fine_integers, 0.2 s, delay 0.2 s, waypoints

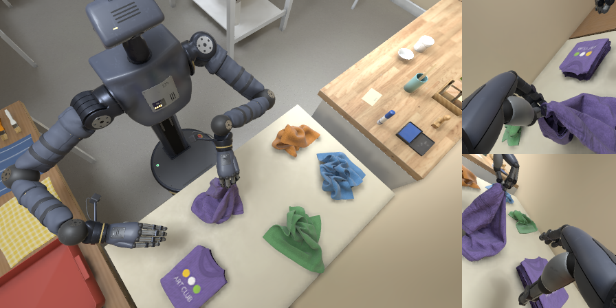R 478 -316 1022, 28 33 -90, 58 69 43, 96, tips 15 -12 123, 21 106 124, 4 106 125, -13 107 122, -28 104 102. L 505 -9 1026, 28 -16 -95, -82 48 -32, 0, tips 16 -42 125, 21 -56 126, 4 -54 126, -13 -47 121, -27 -49 109. Base. Camera 684 -140 1839, -29 26 -92, 63 78 2
47815,-31626,102241,10058,27489,6174,9600,1499,-1207,12305,2111,10568,12423,395,10635,12531,-1254,10673,12161,-2816,10439,10221,50529,-865,102580,-14715,25578,-4163,0,1571,-4216,12453,2054,-5574,12646,427,-5410,12566,-1261,-4709,12125,-2720,-4941,10947,0,0,0

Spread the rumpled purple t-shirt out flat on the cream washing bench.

47791,-31619,102212,9970,27390,6068,9600,1492,-1200,12307,2113,10562,12425,393,10631,12533,-1256,10666,12164,-2816,10434,10224,52566,56,108580,-14497,25200,-4989,0,2018,-7823,10459,1917,-3301,11574,482,-4321,12036,-1256,-4688,12118,-2733,-4949,10898,0,0,0
